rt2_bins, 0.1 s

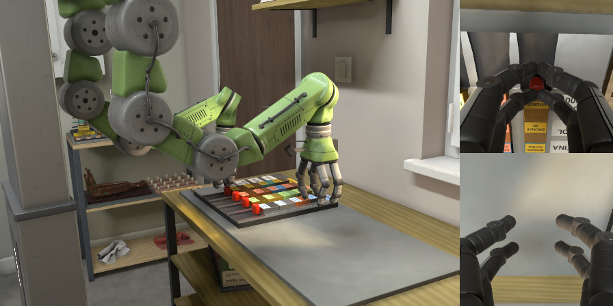R 494 -201 123, 0 0 -100, 8 100 0, 46, tips 19 -31 147, 18 31 147, -18 31 147, -18 -31 147. L 439 195 71, -11 1 -99, 9 100 0, 0, tips 18 7 147, 18 -5 147, -18 -5 146, -18 8 146. Base. Camera -228 -1062 498, 47 85 -23, 87 -49 -4

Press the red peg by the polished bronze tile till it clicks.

0 128 128 128 128 128 128 162 128 128 128 128 128 128 128 128 128 128 128 128 128 128 123 128 128 128 255 128 128 128 128 127 128 128 128 128 128 128 128 128 128 128
